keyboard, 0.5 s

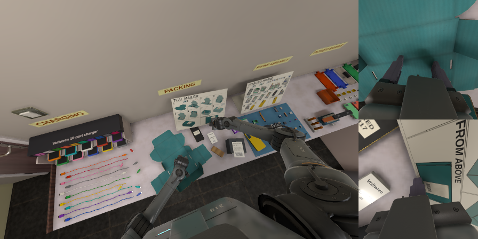R 274 961 336, -4 94 34, -11 -34 93, 0. L 12 982 35, -2 100 8, 97 0 26, 70. Base. Head -20 69. Camera 1848, 0 93 36, 100 0 0

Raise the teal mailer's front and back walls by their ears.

R> d4 w9
